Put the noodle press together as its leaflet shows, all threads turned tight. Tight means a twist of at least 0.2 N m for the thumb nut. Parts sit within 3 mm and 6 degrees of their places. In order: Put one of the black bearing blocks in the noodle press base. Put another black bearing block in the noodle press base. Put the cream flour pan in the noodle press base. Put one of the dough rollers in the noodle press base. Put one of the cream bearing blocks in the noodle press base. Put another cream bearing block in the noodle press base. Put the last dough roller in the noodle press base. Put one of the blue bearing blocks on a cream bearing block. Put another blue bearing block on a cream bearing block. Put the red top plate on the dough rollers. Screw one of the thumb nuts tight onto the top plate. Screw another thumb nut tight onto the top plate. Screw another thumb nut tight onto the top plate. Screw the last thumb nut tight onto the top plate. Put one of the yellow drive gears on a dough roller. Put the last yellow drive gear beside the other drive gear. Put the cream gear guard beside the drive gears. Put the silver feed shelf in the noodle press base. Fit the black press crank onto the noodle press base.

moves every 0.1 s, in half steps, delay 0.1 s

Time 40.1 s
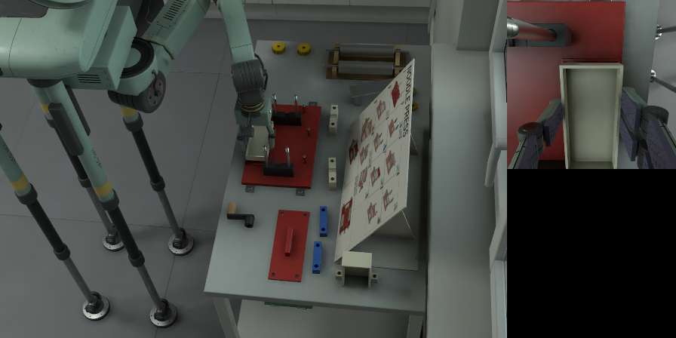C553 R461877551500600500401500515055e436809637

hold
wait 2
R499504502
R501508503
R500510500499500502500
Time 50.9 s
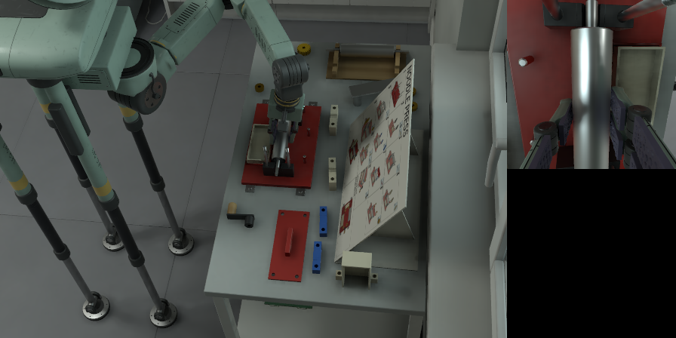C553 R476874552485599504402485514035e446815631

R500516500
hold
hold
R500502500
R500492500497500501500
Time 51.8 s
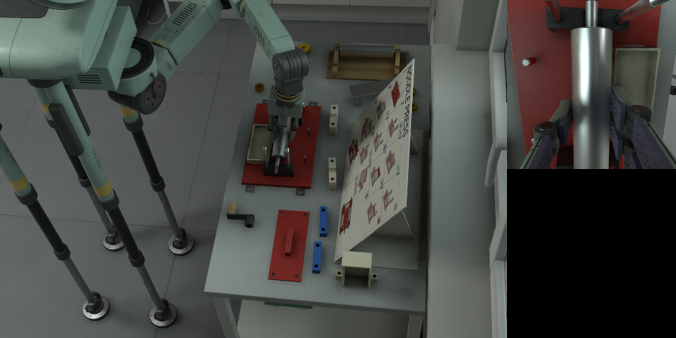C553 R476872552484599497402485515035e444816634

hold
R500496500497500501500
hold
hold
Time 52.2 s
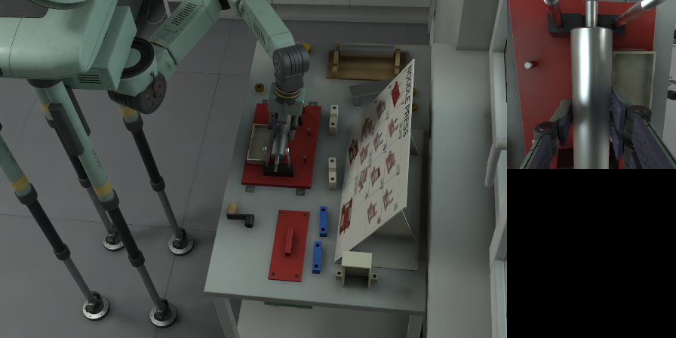C553 R476871552484598494402485515035e443818635

R500500500
R500504500498498499500
R500508500
R500510500
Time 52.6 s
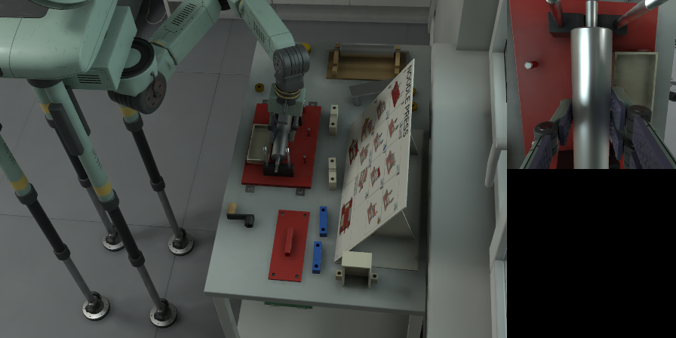C553 R476872552484598493402485515035e442818635

R500510500
R500512500
R500512500
R500510500
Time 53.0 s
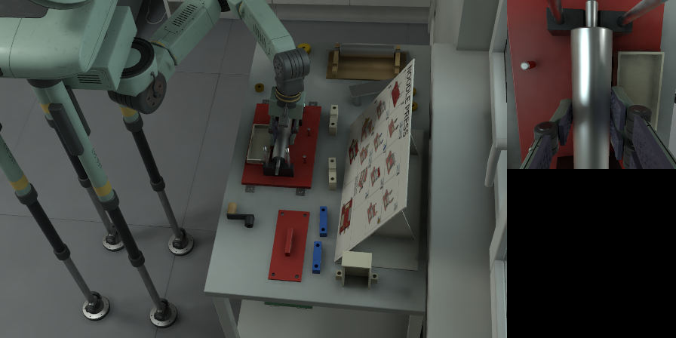C553 R476875552484598493402485515035e442820635

R500506500
hold
hold
R499502502499500502513
hold
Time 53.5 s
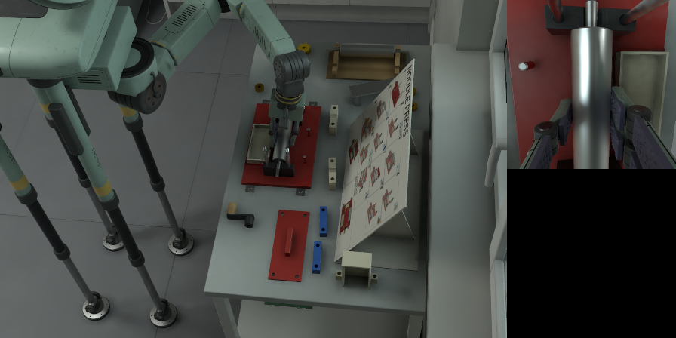C553 R476877552484598493402485515035e443820635

hold
hold
hold
hold
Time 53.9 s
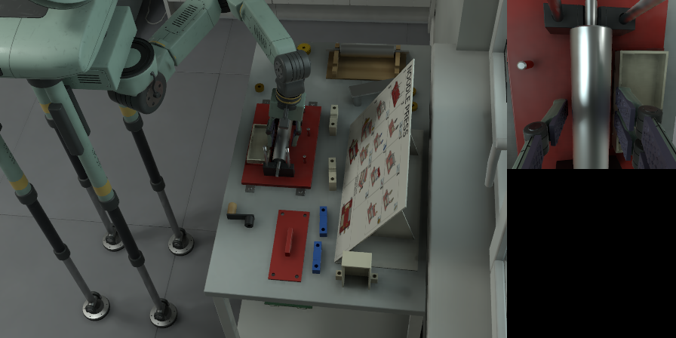C553 R476877552483598493402485515048e442821635

R500488500
R500468500
R500442500
R500418500
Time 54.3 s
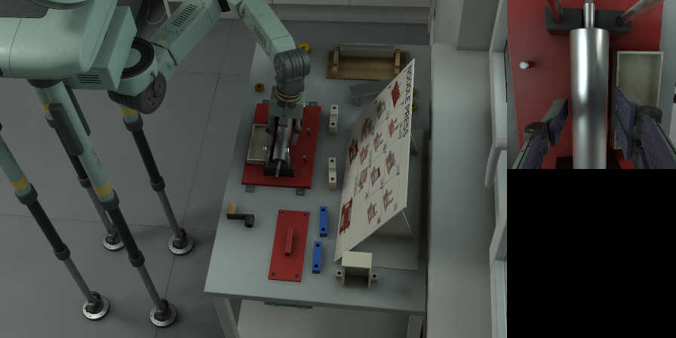C553 R476872552483598493402485515048e442817635

R502412501
R505420503501500498500
R523440512502500496494
R547466526503500495500
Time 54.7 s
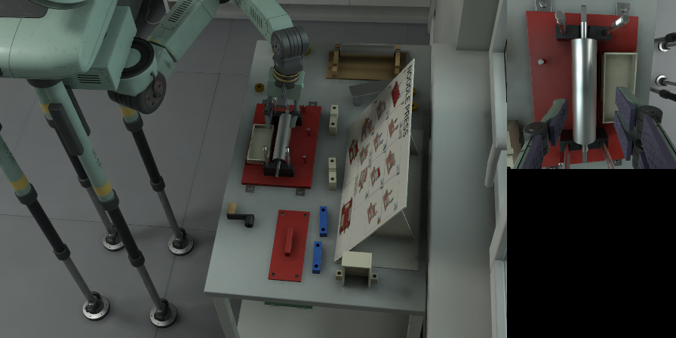C553 R477854553485599493402486515048e441809634

R568486537505500491488
R579494543506500489500e498472492
R573500542506500489497e495468493
R555508532505500491500e499488497
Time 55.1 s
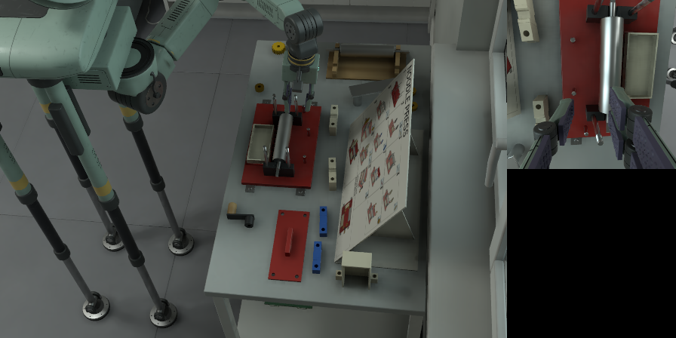C553 R492851561491599496401491514035e441805632

R545528527504500493500e504510500
R542554523504500493500e504522505
R544572524502500492497
R544578524502500492500
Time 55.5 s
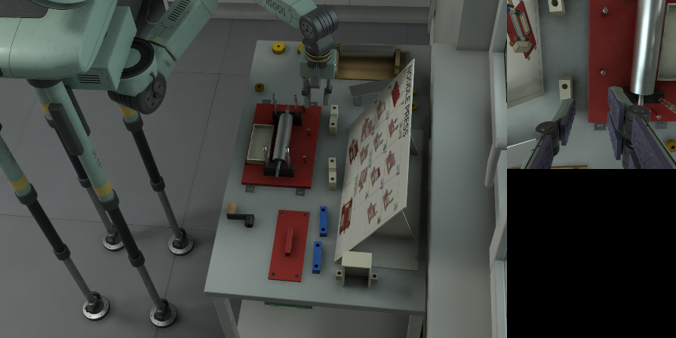C553 R501857566495600498401495514033e442807632

R539574524
R530556516503498495500
R518534510
R507514504
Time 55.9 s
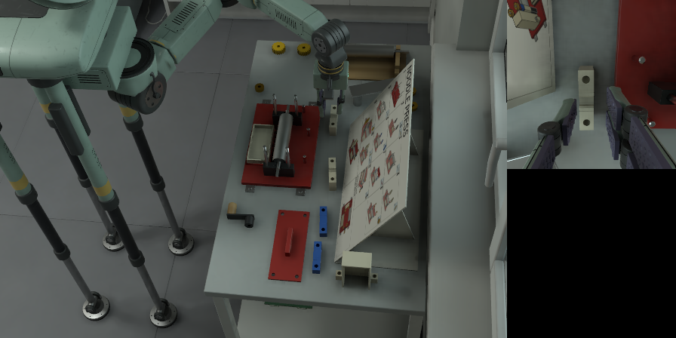C553 R510873571499600500401499513030e444815633

hold
hold
R500514500
R499528502
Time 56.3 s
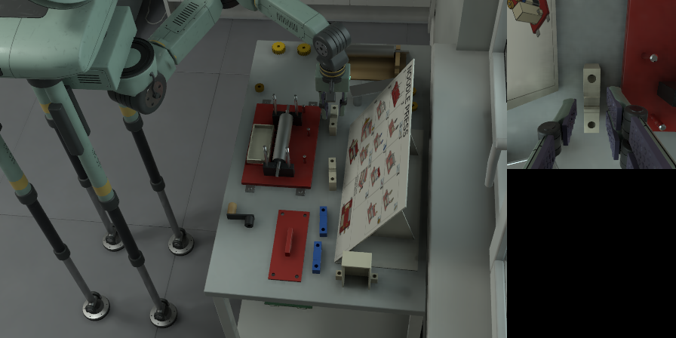C553 R510874571500600500401500513030e444816633

R500532500
R500526500
R500516500
hold
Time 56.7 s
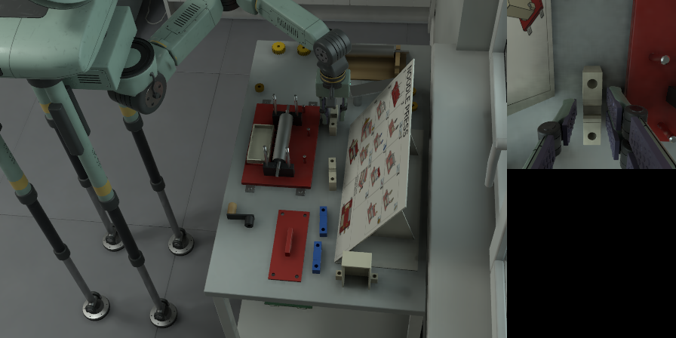C553 R510880571500600500401500513030e445818633

hold
R500500500498500499478
hold
hold
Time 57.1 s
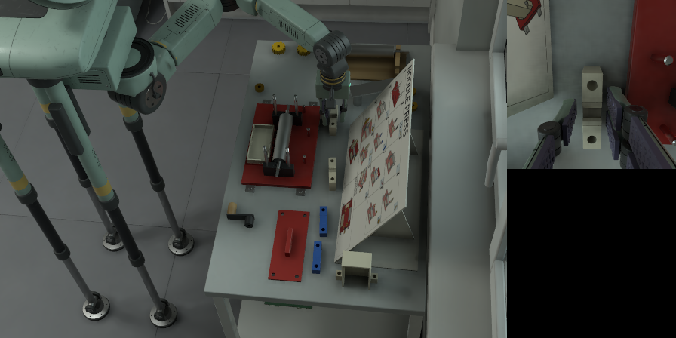C553 R510880572500600500401500513029e444818633

hold
hold
hold
hold
